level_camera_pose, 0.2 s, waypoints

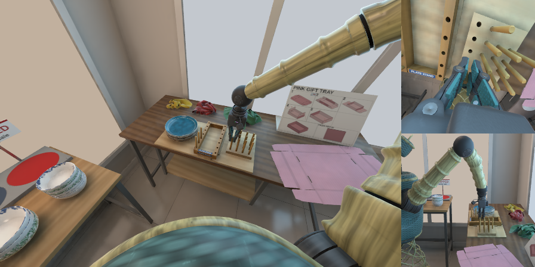R 172 493 505, 0 100 0, 94 0 -35, 9. Base. Head -11 43. Camera 611, 0 68 73, 100 0 0
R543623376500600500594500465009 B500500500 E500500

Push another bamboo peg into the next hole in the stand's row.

R543619376500600501594500465000
